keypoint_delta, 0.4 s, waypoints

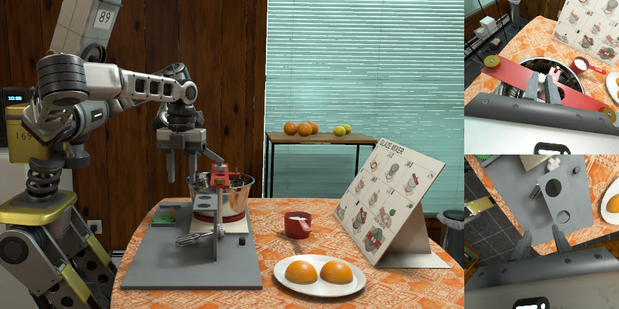R -120 254 1027, 0 100 0, 98 0 -18, 42. L -40 271 1339, 79 57 23, 28 1 -96, 14. Base. Camera 1227, 0 19 98, 100 -1 0

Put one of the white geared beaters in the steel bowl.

R500500500 L500509500495500513503500486 B500500500
